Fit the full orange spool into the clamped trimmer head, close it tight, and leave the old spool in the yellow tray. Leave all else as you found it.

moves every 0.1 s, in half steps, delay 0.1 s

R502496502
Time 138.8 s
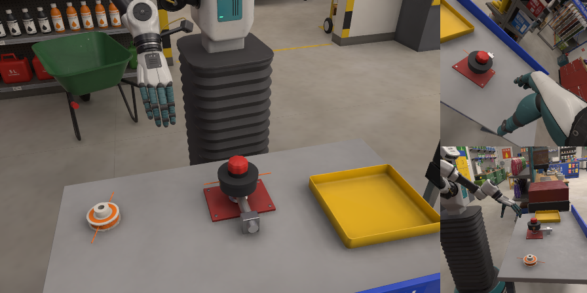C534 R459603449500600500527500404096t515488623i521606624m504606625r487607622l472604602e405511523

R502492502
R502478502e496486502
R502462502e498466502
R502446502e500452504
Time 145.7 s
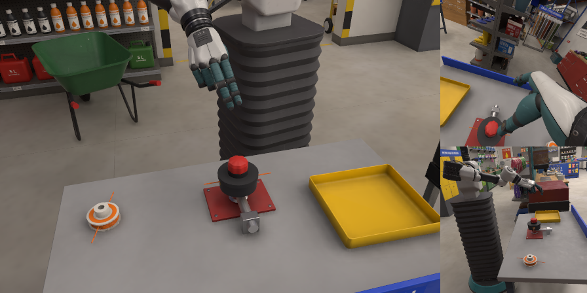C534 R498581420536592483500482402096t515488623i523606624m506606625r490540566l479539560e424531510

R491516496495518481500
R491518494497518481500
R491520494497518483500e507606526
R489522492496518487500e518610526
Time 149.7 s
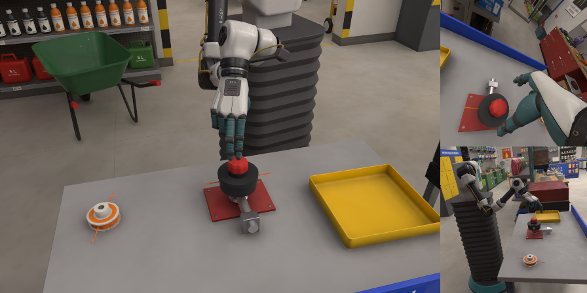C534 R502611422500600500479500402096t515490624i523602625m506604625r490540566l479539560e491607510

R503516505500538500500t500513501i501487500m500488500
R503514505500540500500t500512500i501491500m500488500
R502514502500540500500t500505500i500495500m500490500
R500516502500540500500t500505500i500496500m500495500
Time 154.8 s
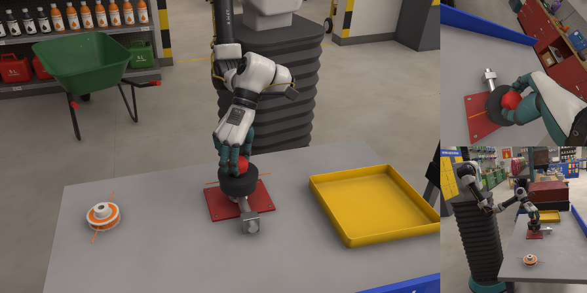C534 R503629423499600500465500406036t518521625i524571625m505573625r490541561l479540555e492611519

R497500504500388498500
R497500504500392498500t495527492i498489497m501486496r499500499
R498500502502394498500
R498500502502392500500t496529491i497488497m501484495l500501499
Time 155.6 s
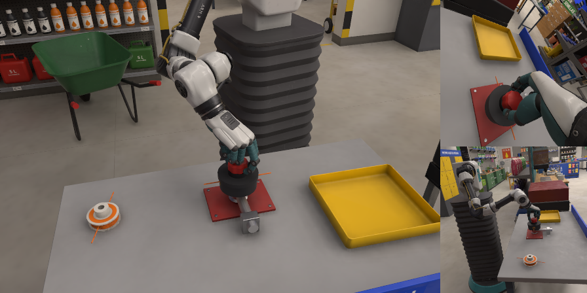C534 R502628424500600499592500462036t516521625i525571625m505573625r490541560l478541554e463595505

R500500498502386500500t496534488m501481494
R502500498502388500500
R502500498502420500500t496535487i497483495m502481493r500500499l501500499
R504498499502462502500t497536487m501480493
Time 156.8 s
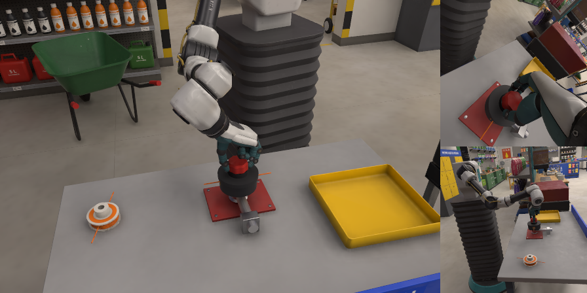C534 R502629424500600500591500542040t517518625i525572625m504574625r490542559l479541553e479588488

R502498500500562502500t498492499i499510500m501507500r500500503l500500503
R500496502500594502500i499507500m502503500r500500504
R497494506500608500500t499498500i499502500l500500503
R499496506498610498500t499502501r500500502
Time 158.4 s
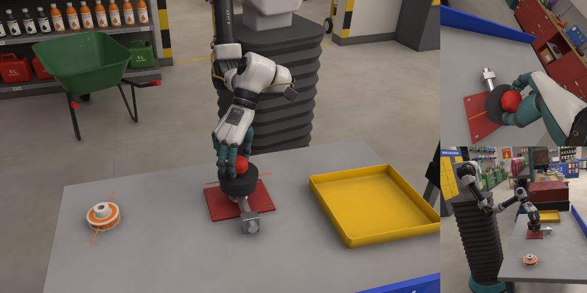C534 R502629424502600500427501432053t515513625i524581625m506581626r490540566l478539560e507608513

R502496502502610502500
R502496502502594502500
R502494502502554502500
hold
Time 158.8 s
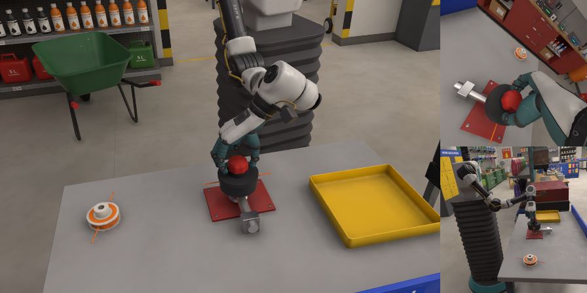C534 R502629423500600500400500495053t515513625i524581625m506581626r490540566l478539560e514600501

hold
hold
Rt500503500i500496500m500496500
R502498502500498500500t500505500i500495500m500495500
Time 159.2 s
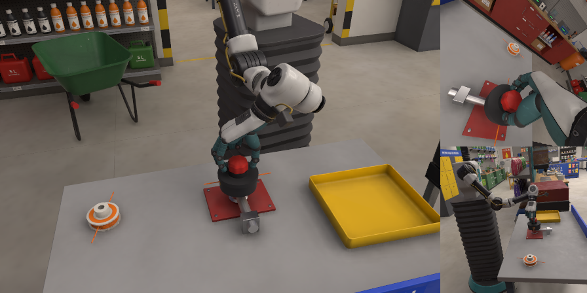C534 R502629424500600500400500498053t515513625i524581625m506581626r490540566l478539560e514600501

Ri500495500m500495500
R502496502500496500500t500504500i500495500m500495500
R502496502500494500500t500504500i500495500m500495500
R502496502500490500500t500504500i500499500m501500500
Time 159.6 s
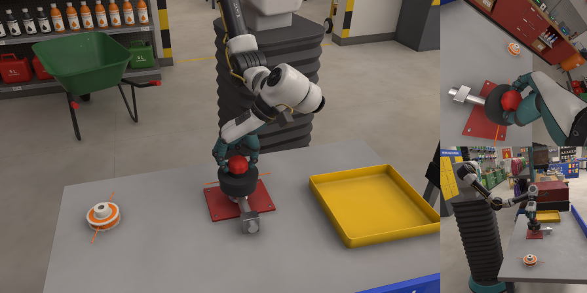C534 R502629424500600500400500496042t515518625i524575626m506575626r490540566l478539560e514600501

R504496503500476500500t500505499i499497500m500497499
R504498503500460500500t500516496i499492498m500492497r500500497l501501498
R502498502498432500500t501525493i498486497m500486496
R502498502498410500500t501527492i499484496m500485495r500500497l501500497
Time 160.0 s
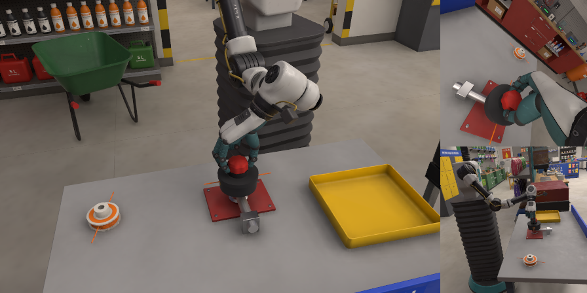C534 R502629424500600501403500475039t516521624i524575625m506574625r490541565l479539559e511604507

R502496502500396500500i499483496m500485495r500500497l501500497
R502498502500394500500t501527492r500500497
R502498500500396500500m500486496r500500497l500500498
R504496503500396500500r500500497l500500498
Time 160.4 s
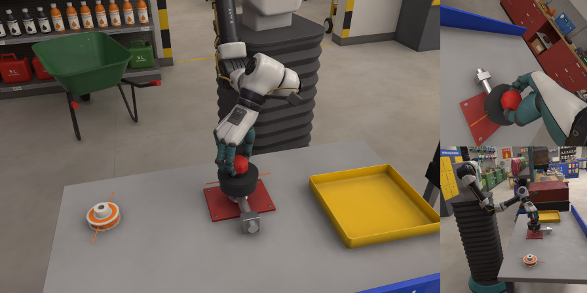C534 R502629424500600500444500417037t516521624i525573625m506573625r490540561l479539555e499611518

R504498503500396498500
R504498503500394498500t501520495i498489498m501490498r500501497l500501498
R504498503500394498500t502519496l500501498
R504498503500394498500t502522494i498488497m501489497l500501498
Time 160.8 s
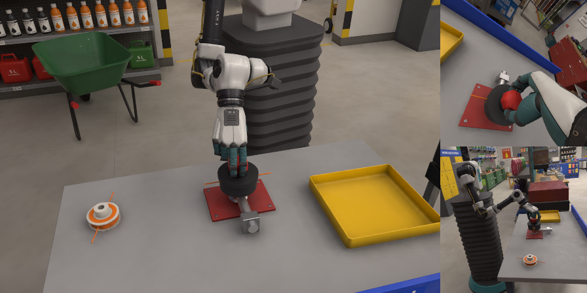C534 R502629424499600500515500401037t515521624i525573625m505573625r490541558l479540553e475608519

R504498503500394498500t502525493i498486497m501487496r500501498
R504498503500396498500t502528492i497484496m500486496l500501499
R504498503502394498500r499501499
R504498503502396498500r499502499
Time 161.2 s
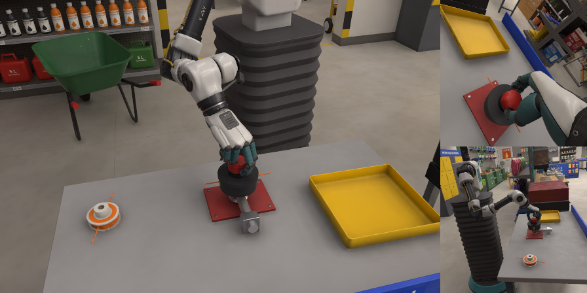C534 R502629423499600500578500437037t515521624i524573625m505573625r490542556l478541551e461598510

R504498503500394498500
R503498505500394500500t501520495i499488498m502491498
R503498505500392500500t501519496i499489498
R503496505500400500500
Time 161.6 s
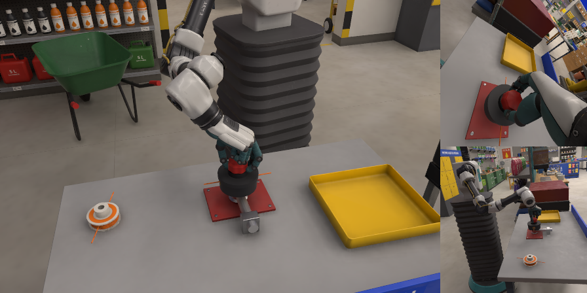C534 R502629423500600500600500507037t515521624i524573625m505573625r490543556l478542551e472591494

R503496505502434500500t502523494i498487497m501490497
Rt503526493i498487497m500488497
Rt503529491i497486496m500488496
hold
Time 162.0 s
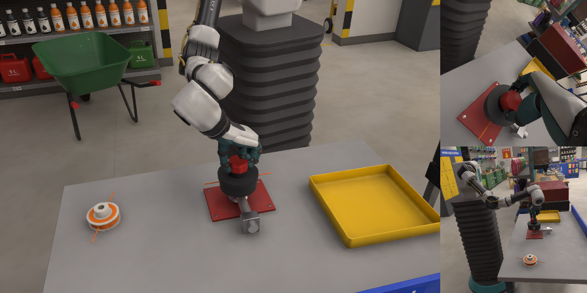C534 R502629423500600501590499544037t515520624i525572625m505572625r490543556l478542551e480588488

hold
Rt502515497i499493499m501494498
R501498504498504502500t501500500i501500500m501500500
R501498504498508502500t500498500i501502500m500502500
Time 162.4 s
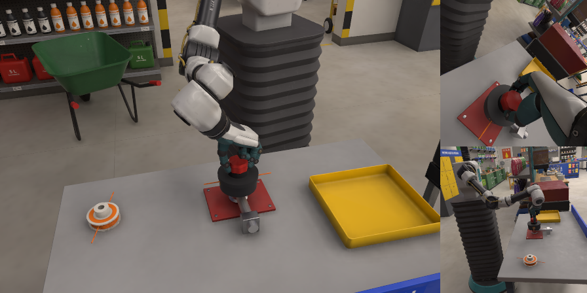C534 R502629423500600500590500544038t515519624i524572625m506572625r490543556l478542551e480588488

R499498504500518500500t500496500i500504500m500504500
R499498504500550500500t500494500i500508500m500508500r500499502l500499501
R500498502500586502500t501495500r501496503l500499503
R500496502500606500500t501497500i500504500r500499505
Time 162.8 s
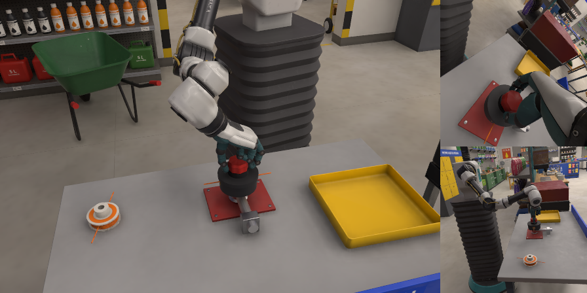C534 R502629424499600500599501512052t514513624i524580625m506580625r490542557l478541552e471592495

R502494502498610500500t501500500i499501500r500499503l501498506
R504496503498610500500t500501500m501500500r500500506l501500503
R504496503498610500500r500499505l500501503
R504496501498610500500r500500504l500500502
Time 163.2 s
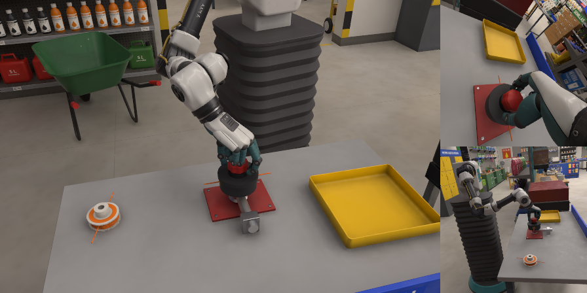C534 R502629424500600501579501438053t515513624i524581625m506581625r490540564l478540557e461599511

R504496501498610500500r500500502l501499503
R504496501498612500500
R502496500500610502500
R502496500500610502500
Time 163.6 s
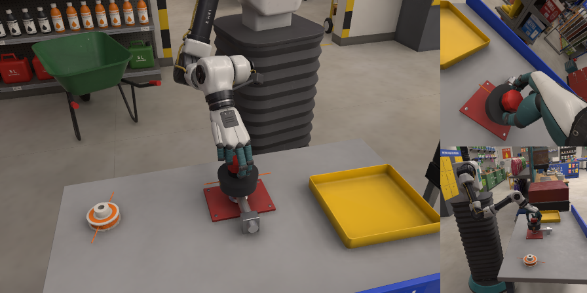C534 R502629424501600501512500401053t515513624i523581625m507581625r490540566l479539560e478609519

R502498500500610502500
R504498501500610502500
R504496501502610502500
R502496500501608504500
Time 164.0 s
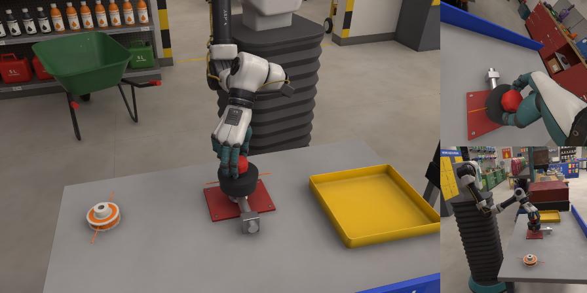C534 R502629424502600500439501421053t515513624i523581625m507581625r490540566l479539560e502610516

R502496500501608504500
R502496502502608502500
R502494502500604502500
R502494502500568502500
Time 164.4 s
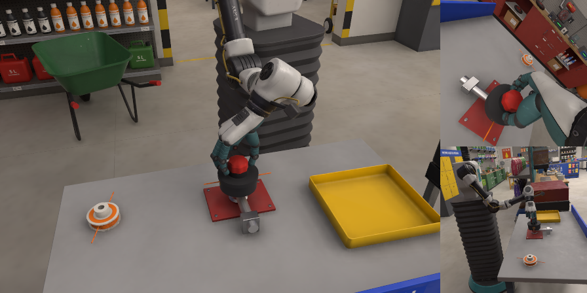C534 R502629424500600500401500485053t515513624i523581625m507581625r490540566l479539560e513602504

hold
R501496504500504500500
hold
hold
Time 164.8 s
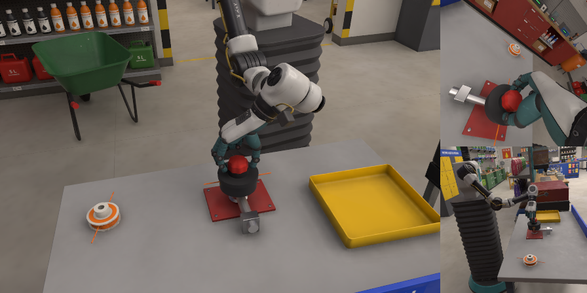C534 R502629424500600500400500496053t515513624i523581625m507581625r490540566l479539560e514600501

Rt500505500i500495500m500495500
R502496500500498500500
Rt500505500i500495500m500495500
R502496502500496500500t500504500i500495500m500495500
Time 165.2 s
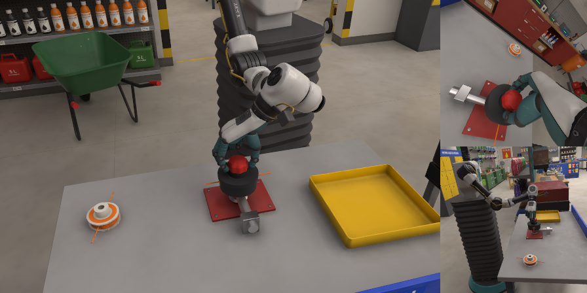C534 R502629423500600500400500496044t515517624i523576625m507576625r490540566l479539560e514600501

R501496504500494500500t500504500i500495500m500495500
R501496504500490500500t500499500i500499500m500499500
R502498502500478500500t500507499i500497499m500497499r500500499l500500499
R502498502500460500500t500509498r500500498l500500498
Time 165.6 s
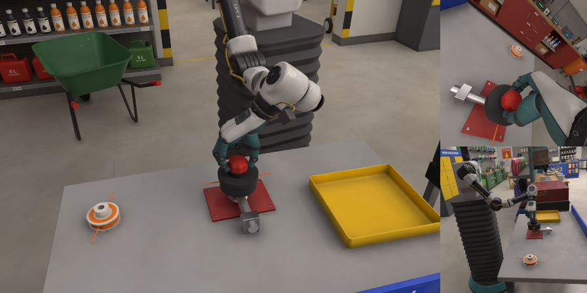C534 R502629423500600500401500487041t516518624i524574625m506574625r490540566l479539560e513602503

R502498502500432498500t500512498i500495499m500495499r500500497l500500497
R502498502500410498500t499512498i499495499m500495499r500500497
R500498502498398500500t499512498i499494499m500493498l500501498
R502498502498396500500t499513497i499493499r500501498l500501498
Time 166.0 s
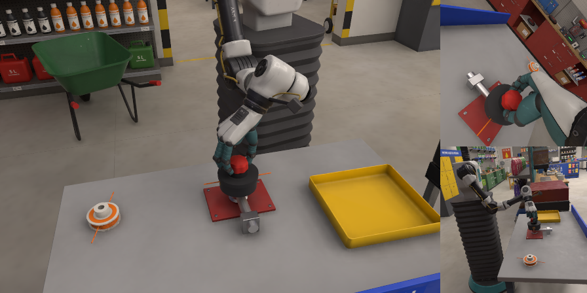C534 R502629424500600500424500435039t516519624i524574625m506574625r490540562l479539556e506609513

R502498502500396500500t499515497r500501498
R502498502500394500500
R502498500500394500500t499517497i499492499m501492498r500501498l500500499
R502498500500394498500
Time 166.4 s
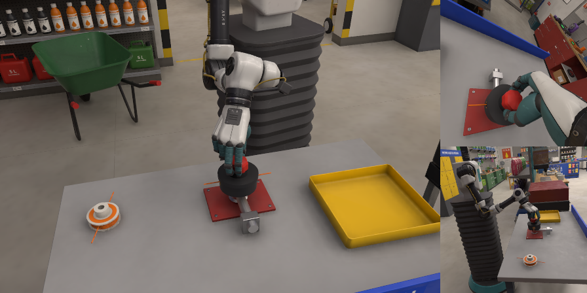C534 R502629424499600500488500401039t516520624i524573625m506574625r490541560l478540555e487611520

R502496502500396498500t499519496i499491499m500491498l500500499
R502498502500396498500t500521495m500491498r500500499l500501499
R502498500500396498500
R502498500502394498500t500522495i499490498m501488497r499501499l501500499
